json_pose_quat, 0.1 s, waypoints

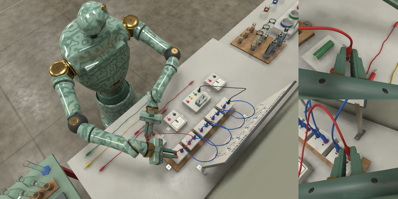R 790 -100 915, 57 59 -57, 72 -69 0, 10. L 612 -112 863, 41 -70 -59, -86 -50 0, 10. Base. Camera 968 -283 1854, -44 28 -85, 68 73 -11
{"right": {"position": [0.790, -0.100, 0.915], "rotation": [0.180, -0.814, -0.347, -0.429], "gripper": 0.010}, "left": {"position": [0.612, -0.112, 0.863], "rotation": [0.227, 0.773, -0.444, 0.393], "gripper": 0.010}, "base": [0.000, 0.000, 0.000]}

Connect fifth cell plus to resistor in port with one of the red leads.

{"right": {"position": [0.791, -0.096, 0.899], "rotation": [0.179, -0.816, -0.348, -0.426], "gripper": 0.000}, "left": {"position": [0.612, -0.115, 0.847], "rotation": [0.224, 0.776, -0.442, 0.390], "gripper": 0.000}, "base": [0.000, -0.001, 0.000]}
